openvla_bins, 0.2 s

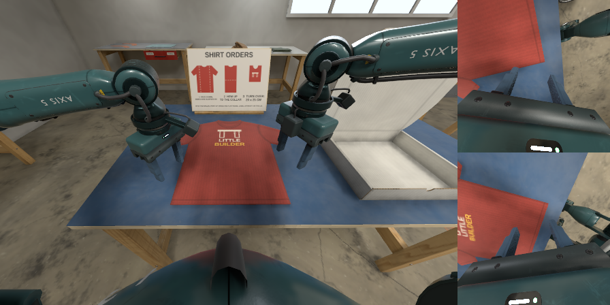R 158 5 388, 0 74 67, 47 59 -65, 62. L -153 37 397, 0 74 67, -46 59 -66, 62. Base. Head 0 42. Camera 427, 0 -74 -67

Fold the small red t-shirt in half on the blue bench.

128 144 138 128 148 145 129 128 137 136 128 108 110 129 128 128 128 128 128
